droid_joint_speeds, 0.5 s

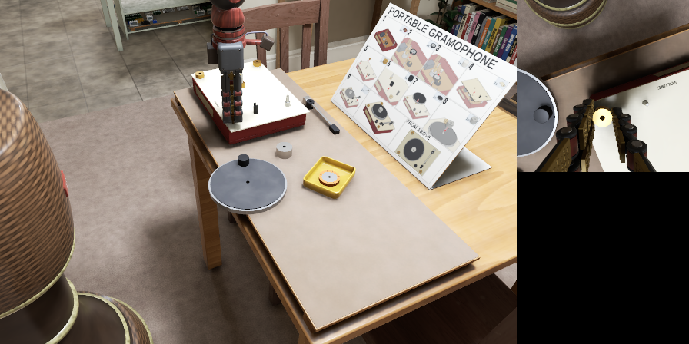R joints -3 22 38 87 0 33 -160, 592 28 119, 0 0 -100, 30 95 0, 22. Torso joints 254. Base. Camera 294 -766 658, 32 69 -65, 91 -42 0

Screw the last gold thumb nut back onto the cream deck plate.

[0.00, 0.02, 0.01, -0.01, 0.00, -0.02, 0.00, 0.90, 0.000, 0.000, 0.000, 0.000]
